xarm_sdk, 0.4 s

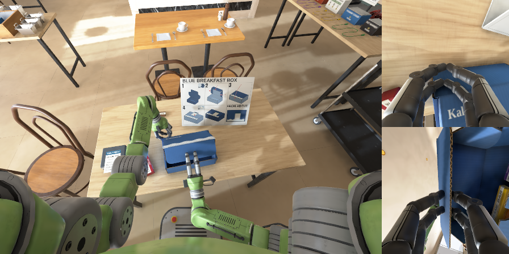R 377 0 172, 94 17 31, 31 5 -95, 0, tips 19 -7 146, 18 6 146, -18 5 146, -18 -8 145. L 541 141 62, -9 -24 -97, 20 -96 22, 0, tips 19 8 146, 18 -5 146, -18 -9 146, -18 4 145. Base. Head 0 57. Camera 102 -1 831, 54 0 -84, 0 -100 0
right.set_servo_cartesian([376.8, -0.2, 172.3, -71.9, 0.0, -80.0])
right.set_gripper_position(0)
right.move_thumb(18.9, -6.8, 145.6)
right.move_index(18.4, 6.2, 146.2)
right.move_middle(-18.4, 5.4, 146.4)
right.move_ring(-18.4, -7.7, 145.5)
left.set_servo_cartesian([540.9, 140.6, 62.4, 167.3, 7.8, 9.8])
left.set_gripper_position(0)
left.move_thumb(18.7, 8.4, 146.1)
left.move_index(18.4, -4.5, 146.3)
left.move_middle(-18.4, -8.8, 146.1)
left.move_ring(-18.4, 4.1, 145.3)
base.move(0.0, 0.0, 0.0)
head.move(0.0, 56.9)

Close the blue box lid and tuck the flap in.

right.set_servo_cartesian([384.7, 2.7, 165.2, -69.9, 0.1, -80.0])
right.move_thumb(18.9, -7.6, 145.4)
right.move_index(18.4, 5.7, 146.4)
right.move_middle(-18.4, 4.9, 146.8)
right.move_ring(-18.4, -7.0, 145.4)
left.set_servo_cartesian([537.7, 138.8, 61.2, 167.1, 8.2, 9.9])
left.move_thumb(18.7, 5.8, 144.3)
left.move_index(18.4, 0.1, 144.7)
left.move_middle(-18.4, -3.5, 144.1)
left.move_ring(-18.4, 2.0, 144.4)
base.move(0.0, 0.1, 0.0)
head.move(0.0, 56.8)
